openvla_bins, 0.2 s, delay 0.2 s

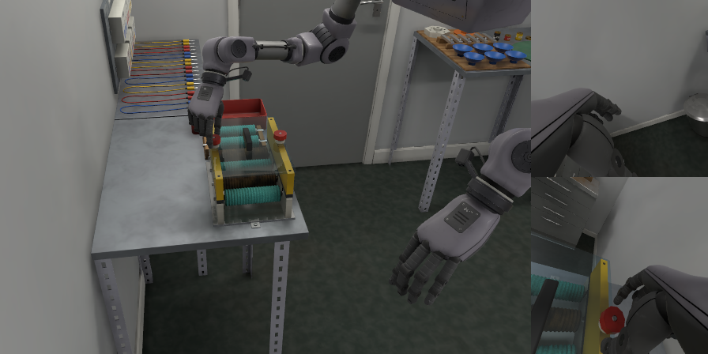R -142 -106 1279, -3 82 58, -30 55 -78, 32, tips 15 14 125, 23 78 126, 5 43 75, -11 40 66, -27 38 59. L 255 147 754, -2 81 58, 88 -25 39, 96, tips 15 12 123, 26 -105 124, 5 -106 125, -16 -106 122, -40 -102 103. Base. Camera 836, 2 -81 -58

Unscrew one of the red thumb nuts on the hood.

128 128 128 128 128 128 68 128 132 128 128 123 128 128 128 128 128 128 128 128 128 128 128 128 128 128 128 128 255 128 128 128 128 128 128 128 128 128 128 128 128 128 128 128 128 128 128
